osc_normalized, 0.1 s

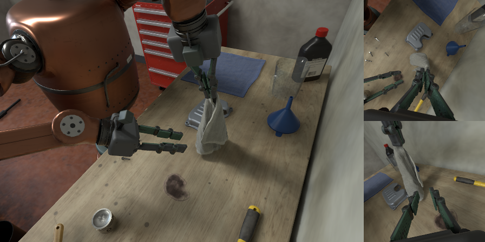R 553 -222 1059, 65 55 -53, 64 -76 0, 34. L 617 -130 1188, 10 22 -97, 96 24 16, 2. Camera 777 -535 1533, -37 59 -72, 89 44 -10

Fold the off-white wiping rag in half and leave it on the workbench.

[0.000, 0.000, 0.000, 0.000, 0.000, 0.000, 0.51, 0.000, 0.000, 0.000, 0.000, 0.000, 0.000, 1.00]
